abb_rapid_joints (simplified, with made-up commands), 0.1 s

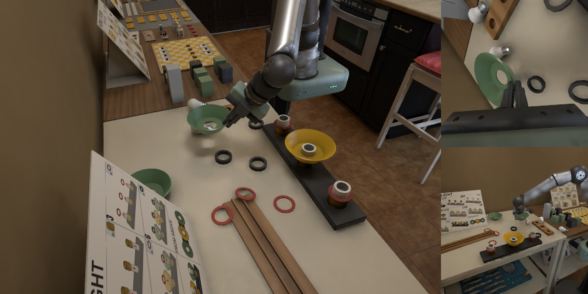R joints 43 35 7 92 -47 64 28, 402 -445 929, -37 -47 -80, 51 62 -60, 4. Torso joints 454. Base. Camera 1055 -657 1424, -73 21 -65, 30 95 -3
MoveAbsJ [42.8,35.3,7.5,91.7,-46.8,64.1,28.3], v10, fine, tool0;
g_MoveTo 3.5;
Set_torso [454.0];
Set_base [0.0,0.0,0.0];

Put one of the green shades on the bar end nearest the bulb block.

MoveAbsJ [38.1,31.5,9.0,97.1,-45.4,66.6,33.8], v400, fine, tool0;
g_MoveTo 0.1;
Set_base [-0.2,0.0,0.0];
